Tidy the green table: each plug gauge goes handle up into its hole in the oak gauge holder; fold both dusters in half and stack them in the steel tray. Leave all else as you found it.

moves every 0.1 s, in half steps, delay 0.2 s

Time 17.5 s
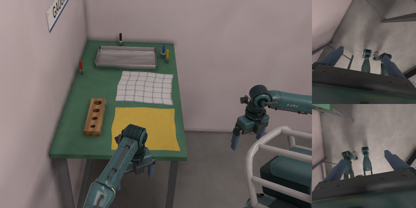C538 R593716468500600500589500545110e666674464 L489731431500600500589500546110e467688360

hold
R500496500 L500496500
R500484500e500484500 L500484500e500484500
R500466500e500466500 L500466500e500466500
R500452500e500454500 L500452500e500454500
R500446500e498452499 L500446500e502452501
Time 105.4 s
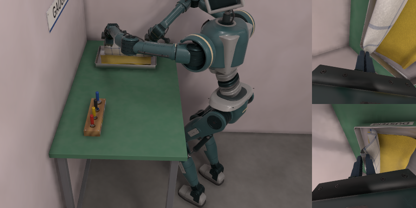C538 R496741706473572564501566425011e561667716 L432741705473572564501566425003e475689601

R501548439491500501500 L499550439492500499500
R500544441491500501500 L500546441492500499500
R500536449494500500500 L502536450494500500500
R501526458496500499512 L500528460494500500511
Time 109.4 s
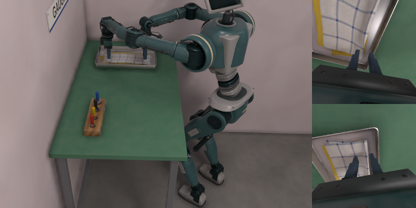C538 R493750683500600499509499400032e559687718 L439749679501600500510500400026e480686616

hold
hold
R500498500
R498498499
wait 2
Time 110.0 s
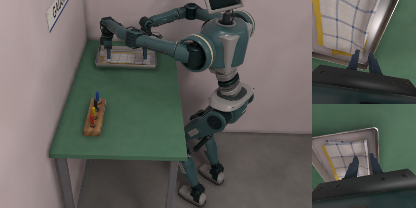C538 R493749683500600499509499400032e559687718 L439749679500600500510500400026e480686616

hold
R499514497 L502518501
R497530497503500499500 L501536503498502499503e503514509
R497538497 L501544503e506516515
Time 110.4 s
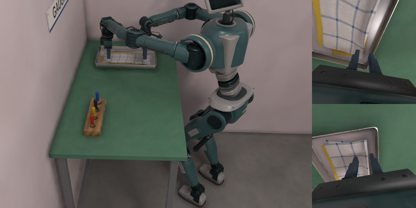C538 R493749683500600499509499400032e559687718 L439749679500600500510500400026e480686616

R496536499 L501538503
R500530500 L500532500
R500522500 L500524500
R500514500 L500514500
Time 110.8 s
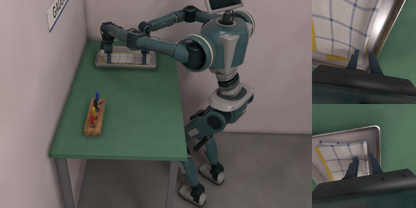C538 R492757683501600500509500400032e558691716 L439758679500600499509499400029e480689618

hold
hold
R500500500500498500484 L500500500500500500487
hold
